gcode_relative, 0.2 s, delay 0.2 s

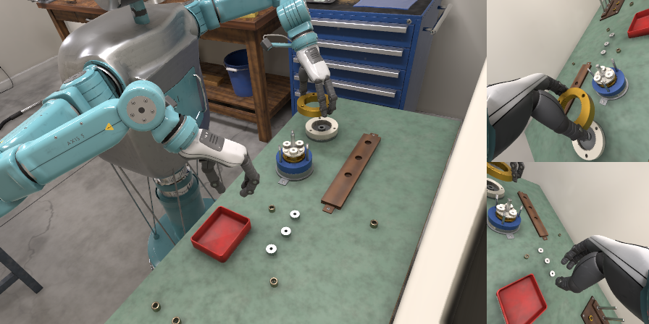R 475 -330 168, 0 0 -100, 96 27 0, 28, tips 15 25 124, 24 68 126, 6 68 126. L 537 41 131, 0 0 -100, -77 64 0, 86, tips 15 2 125, 24 -100 126, 6 -98 126. Base. Camera 722 -700 606, -38 66 -65, 91 39 -14

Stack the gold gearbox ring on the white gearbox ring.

T1 G91 G1 X0.0 Y0.0 Z0.0 A0.0 B0.0 C0.0 S28.6
T2 G91 G1 X1.5 Y8.9 Z-24.2 A0.3 B-0.3 C0.4 S71.2
